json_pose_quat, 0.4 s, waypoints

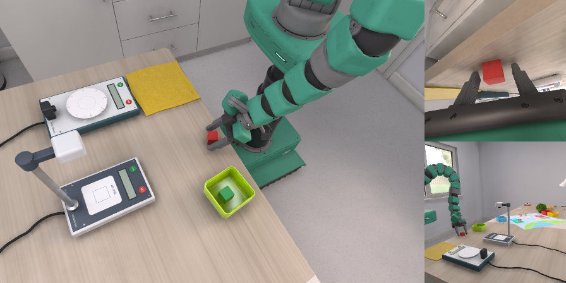R 425 174 19, 60 -28 -75, 42 91 0, 57. Camera 691 509 685, -33 -41 -85, -87 48 11
{"arm": {"position": [0.425, 0.174, 0.019], "rotation": [0.344, 0.203, 0.914, -0.076], "gripper": 0.057}}

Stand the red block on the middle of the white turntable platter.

{"arm": {"rotation": [0.343, 0.199, 0.915, -0.078], "gripper": 0.019}}
